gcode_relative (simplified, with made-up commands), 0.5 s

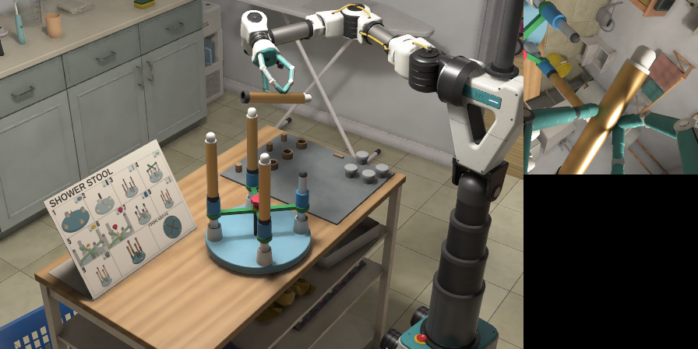R 372 -453 432, 40 84 -36, -6 41 91, 21, tips 0 -23 197, 3 13 195, -4 13 195. Base. Camera 1709 920 1383, -57 -62 -54, -74 68 0

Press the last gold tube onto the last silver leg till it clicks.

G91 G1 X3.6 Y22.1 Z-3.6 A12.3 B15.2 C-5.6 S45.3
